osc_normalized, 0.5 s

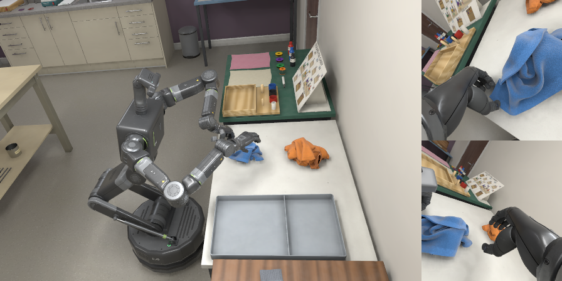R 609 -31 152, 29 41 -87, 49 71 50, 50, tips 15 14 125, 21 79 125, 4 79 126, -12 80 121, -28 82 109. L 458 139 27, 0 0 -100, -67 -74 0, 38, tips 15 -20 124, 21 -73 126, 4 -73 125, -12 -74 122, -27 -76 109. Base. Camera 801 -1432 1305, -21 76 -61, 98 17 -13

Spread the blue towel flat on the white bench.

[0.000, 0.000, 0.000, 0.000, 0.000, 0.000, -0.05, 0.000, 0.000, 0.000, 0.000, 0.000, 0.000, 0.000, 0.000, 0.000, 0.000, 0.000, 0.000, 0.000, 0.000, 0.000, -0.002, 0.000, -0.035, 0.000, 0.000, 0.000, 0.21, 0.000, 0.000, 0.000, 0.000, 0.000, 0.000, 0.000, 0.000, 0.000, 0.000, 0.000, 0.000, 0.000, 0.000, 0.000, 0.000, 0.000, 0.000]
